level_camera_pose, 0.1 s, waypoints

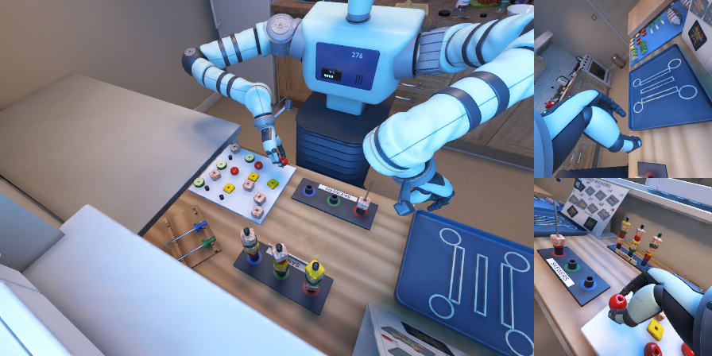R 5 557 527, 41 90 -12, -21 -3 -98, 12, tips 12 22 104, 13 56 105, 6 37 56. L 265 434 262, 0 100 4, -100 0 -4, 27, tips 13 -12 105, 12 -66 106, 6 -37 62. Base. Camera 634, -6 77 64, 100 8 0
R501639382541590488479497402012t500500500i500500500m500500500 L566609316500600504400500496027t500500500i500500500m500500500 B500500500

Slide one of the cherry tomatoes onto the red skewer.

R514631372539590480475489404000t501508498i501493498m500500498 L566608316499600504400500496027m500500499 B501500500
